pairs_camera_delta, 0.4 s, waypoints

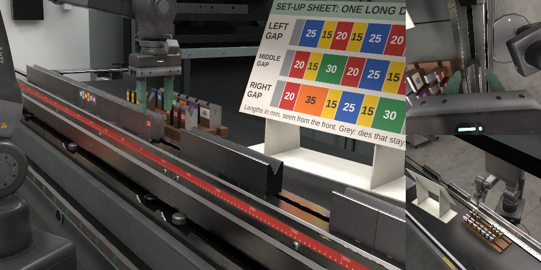R -110 -66 1185, -2 97 25, -83 12 -55, 55. Base. Camera 339, 3 -97 -25

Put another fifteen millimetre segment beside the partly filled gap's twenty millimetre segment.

position x=-18 y=-30 z=+57 rotation rx=-0.1 ry=+0.0 rz=+0.1 | base forward=+0 left=+0 turn_left=+0.0
